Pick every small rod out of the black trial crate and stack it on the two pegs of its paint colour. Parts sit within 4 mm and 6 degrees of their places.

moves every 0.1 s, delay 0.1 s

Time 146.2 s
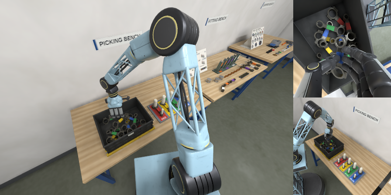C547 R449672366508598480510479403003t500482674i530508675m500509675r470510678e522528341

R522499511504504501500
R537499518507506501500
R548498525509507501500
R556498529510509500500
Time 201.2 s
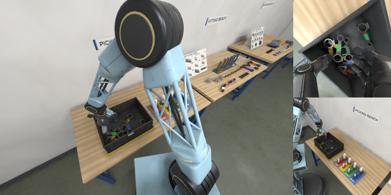C547 R435679346500600507504493600063t500456676i530542678m500542678r470542678e503519316

R500528499499494500500t500506500i500495500m500495500r500495500
R501529498499494500500t500505500i500495500m500494500r500495500
R501528499499494500500t500505500i500495500r500495500
R500527500499494500500t500502500i500498500m500498500r500499500
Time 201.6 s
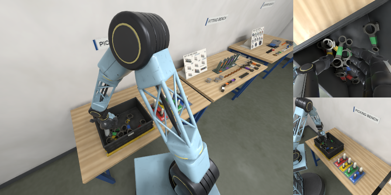C547 R435691346500600505496495600048t500463676i530535678m500534678r470535678e497525322

R501526499499495500500t500509498i500495499m500495499r500495499
R500524499499496500500t500502500i500499500m500499500r500498500
R501521499t500504499i500497499m500497499r500497499e490513511
R501518500500499500500t500498501i500501500m500501500r500500501
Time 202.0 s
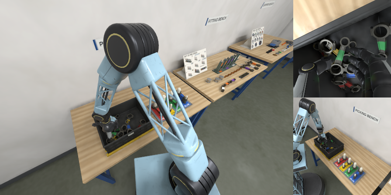C547 R435701345500600504489496599040t500468675i530531678m500531678r470531678e491531327

R502515501
R500509500
hold
Rr500503500
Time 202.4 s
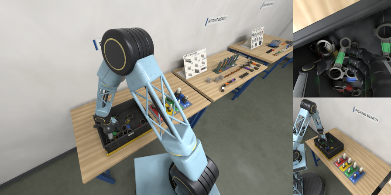C547 R435705346501600504488496599039t500467675i530532678m500530677r470529678e488534329

Rm500502502
Rm500503502r500504501
Rr500505501
Rt500498501
Rm500504503
R500503500r500506502
R500495500t500497501m500505503
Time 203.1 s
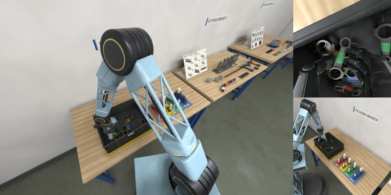C547 R435705346500600505488495599039t500467676i530532678m500530677r470530677e488534329

R500484500t500496501i500501501m500507503r500507502
R500468500t500492500i500505500m500508500r500509500
R500456500t500492499i500508500m500507498
R500451500500503500500t500491499i500510500m500507498r500507499
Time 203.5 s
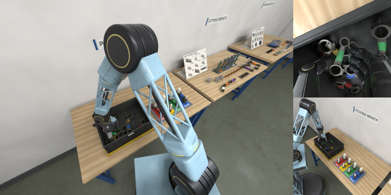C547 R435699346500600504489496599049t500464677i530533678m500536680r470537679e493530327

R500453501501506500500
R500462501502511501500r500502500
R499473501502513501500
R499486501502510500500
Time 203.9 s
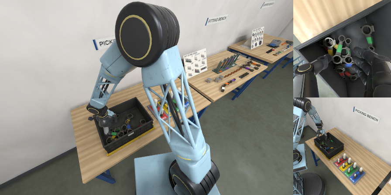C547 R435680346500600506497494600064t500455676i530542678m500543678r470543678e503520318

hold
hold
R501500500
hold
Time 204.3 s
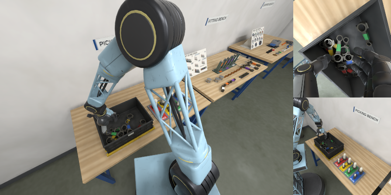C547 R435677346500600508506492600065t500455676i530543678m500543678r470543678e504519315

hold
hold
R507508502502500500500
R515517505504500500500
R524528508507501499500
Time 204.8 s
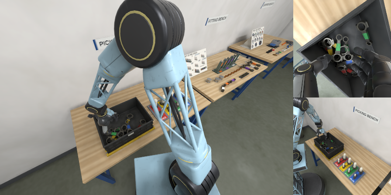C547 R436679347500600510506490599065t500455676i530543678m500543678r470543678e504519315

R529534511509500499500e479506493
R530537510510500499500e473509491
R527535509509500500500e469511491
R517530504e468512490
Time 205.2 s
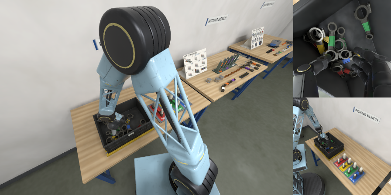C547 R448692351502598521506479598065t500455676i530543678m500543678r470543678e496521313

R508523502e472512492
R505515505e481510497
R507509510e492506502
R510504514501500500500e499504506
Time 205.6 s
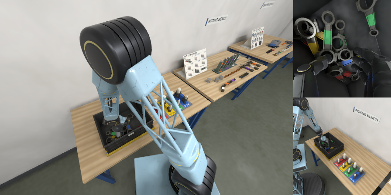C547 R452701354501597524506476597065t500455676i530543678m500543678r470543678e486526311

R511501516e504502508
R508499511
R504500505t500501500
hold
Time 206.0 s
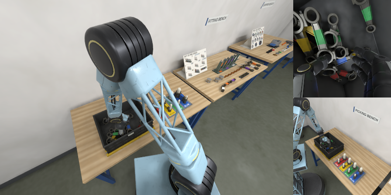C547 R455702358501597524506476597066t500454676i530543678m500543678r470543678e486527314

hold
R500488500
R500475500
R501460500
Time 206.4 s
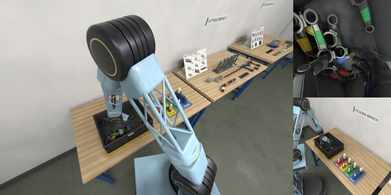C547 R455699359501597524506476597065t500455676i530543678m500543678r470543678e488526314

R499453499499499499500
R489452490498494497500
R478459480495487495500
R467476470494481492500
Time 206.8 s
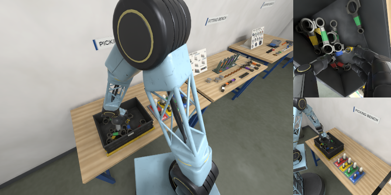C547 R452681356502597523500477597065t500455676i530543678m500543678r470543678e504517310

R462491467493479490500
R466500470494482491500
R476501479496487494500e487509511
R489500489498493497500
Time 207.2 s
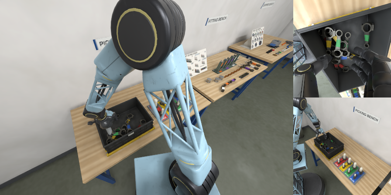C547 R439676344509598517472486595065t500455676i530543678m500543678r470543678e504517311

R496500496
hold
hold
hold
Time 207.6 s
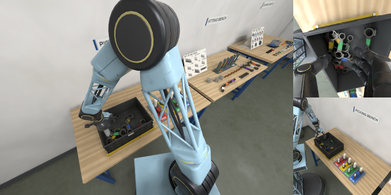C547 R437677342510598516468487594065t500455676i530543678m500543678r470543678e501519313

R501506500500501501500t500502500i500498500m500498500r500498500
R501512500501502502500t500505500i500495500m500495500r500494500
R501516500502502503500t500508500i500491500m500491500r500491500
R501516500502502504500t500511500i500489500m500489500r500489500
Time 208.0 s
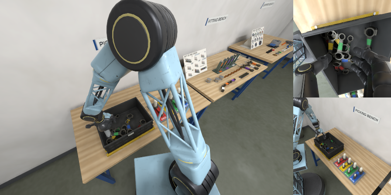C547 R437680342508598517470486594060t500457676i530540678m500540678r470540678e500519313

R503516500502502504500t500512500i500489500m500489500r500489500
R502516500502502504500t500512500i500489500m500489500r500489500
R502516500502502503500t500505500i500495500m500495500r500494500
R502516500502502503500t500505500i500495500m500495500r500495500
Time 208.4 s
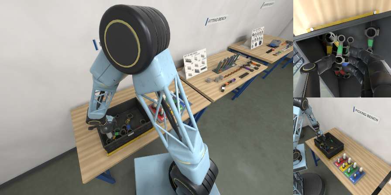C547 R438687342504598519474482595034t500470676i530527678m500527678r470526679e496521313

R502515500502503504500t500502499i500499499m500499499r500498499
R501515500502503504500t500507498i500496499m500496499r500496499
R502515500502502503500t500502500i500499500m500498500r500499500
R502516500502502503500t500503500i500498500r500498500
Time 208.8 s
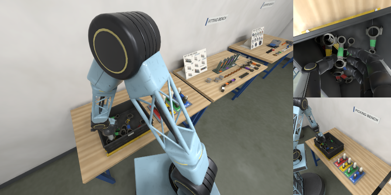C547 R438693342500598522478479595026t500475675i530524677m500524677r470523678e491523311

R501516500502502503500t500499501i500500501r500501500
R501516501502501503500
R501516502502501502500
R501516501
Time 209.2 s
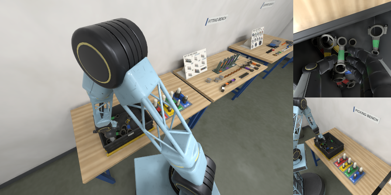C547 R439700343497597524481476595025t500475675i530523678m500523678r470523678e484526308

R500515501
R500514502
R500509502
hold
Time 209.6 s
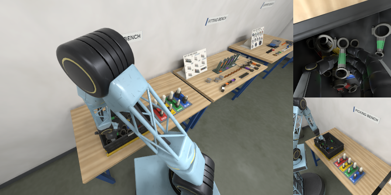C547 R439706343497597525482475595024t500475675i530523678m500523678r470523678e476530305

hold
hold
Rm500501501
hold
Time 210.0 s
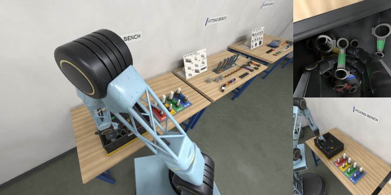C547 R439706343497597525482475595024t500475675i530523678m500523678r470523678e475531305

Rt500498501r500501501
hold
hold
R500502500
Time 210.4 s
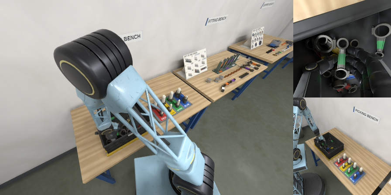C547 R439706343497597525482475595024t500475676i530523678m500522678r470523678e475531304

R500503500t500501500i500497499m500499500r500498500
Rt500505500i500494500m500495500r500495500e499502502
hold
Rt500499500i500495500m500495500r500495500
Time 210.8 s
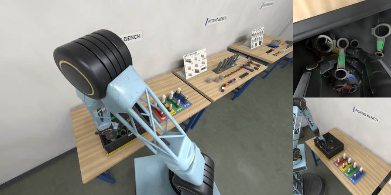C547 R438706344497597525482474595021t500477676i530520678m500521678r470521678e475531304

Rt500499500i500500499m500495500r500499500
Rt500506498i500497499m500498499r500497499
Rt500518494i500493498m500494498r500493498
Rt500527489i500487496m500489496r500488496
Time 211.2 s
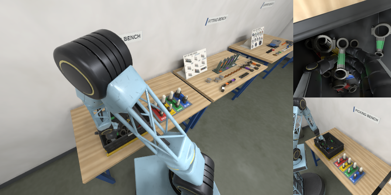C547 R438706344497597526482474595019t500476676i530518678m500519678r470520678e475531304

Rt500527488i500486495m500487495r500486495
R501496500m500486495
R500487500
R501476501
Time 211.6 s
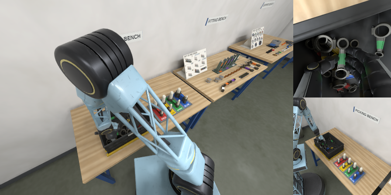C547 R439705343497597525482475595016t500479676i530517678m500518678r470520678e476530304

R501468502498500500500
R502459504496500500500e546477512
R503453506495500499500e547476504
R503451504495500499500e543477495
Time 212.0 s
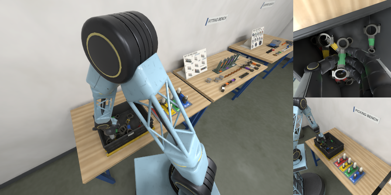C547 R439691344496597522482478596016t500479676i530517678m500518678r470520678e489523308

R502456504494500499500e537482495
R501465504495500499500e529487498
R501474503
R501485501498500499500
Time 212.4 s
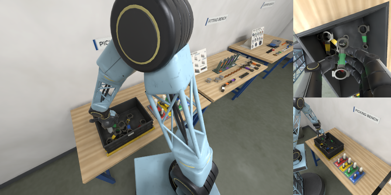C547 R440676346498599516482484597016t500479676i530517678m500518678r470520678e504515306

hold
R500499501
hold
hold
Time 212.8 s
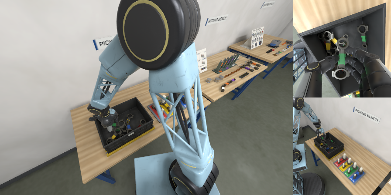C547 R440673346498599515482485597016t500479676i530517678m500518678r470520678e507514306

R510498506500497500500
R522498514500494500500
R536497522499490500500e520495501
R544496527499486499500e520494498
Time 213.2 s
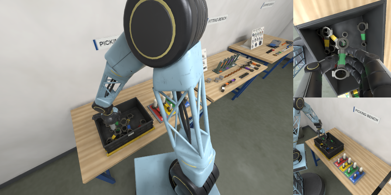C547 R445673350497599514476485596016t500479676i530517678m500518678r470520678e510513307

R545496529499485499500e519494496
R545497528499485499500e516495498
R543498527499485499500e514497499
R541498526500484498500e512497501
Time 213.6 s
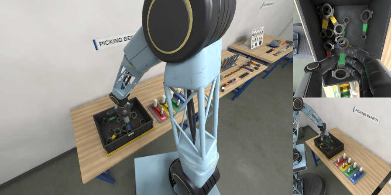C547 R464672361495599512456487589016t500479676i530517678m500518678r470520678e518511306

R539499525500483498500e510499503
R538499524500483499500e509499504
R538499524500482499500e509500505
R538499524500482499500e511501508
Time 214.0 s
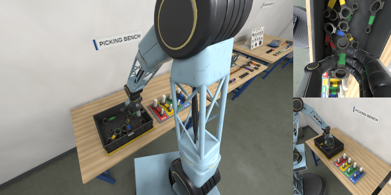C547 R479672372493599510437488576016t500479676i530517678m500518678r470520678e523510308

R537500524500482499500e515502512
R538500524500482498500e519503515
R539500524500482498500e520503516
R540500525500481499500e521504516
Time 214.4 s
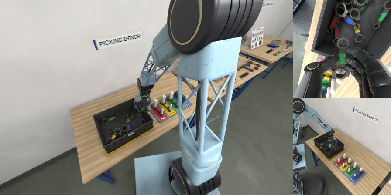C547 R495672382492599507419489557016t500479676i530517678m500518678r470520678e529511313

R541500527500480499500e523505517
R544500528500479499500r500485494e524506518
R547499530500478499500e526507519
R549500531500476499500e527509520
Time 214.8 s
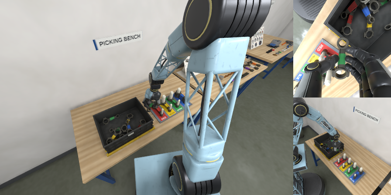C547 R512673393491600504406490532016t500479676i530517678m500518678r470520678e539513320

R552500533501475499500e529511521
R554500535501474499500e530512521
R555500535501474498500
R555500535501474498500
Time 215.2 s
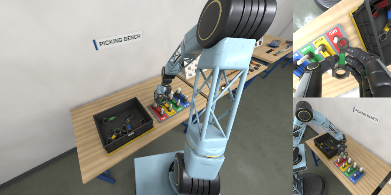C547 R533673407491600501400491496016t500479676i530517678m500518678r470520678e551517329

R554501535500474498500
R554502534500475499500
R551506532501479499500
R547510529501484499500
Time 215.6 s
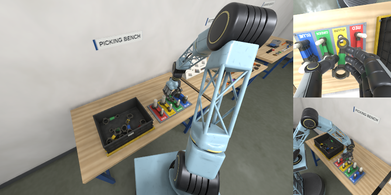C547 R556674421493600498408492460016t500479676i530517678m500518678r470520678e565524338

R539513525501489499500
R531513520501493500500
R518509512
R507503505501499500500
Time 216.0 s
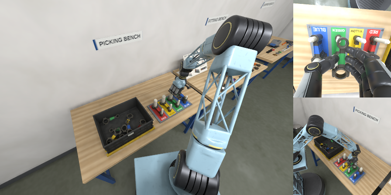C547 R571679431493600497415492447016t500479676i530517678m500518678r470520678e575532346

hold
R499498500501500499500
hold
hold
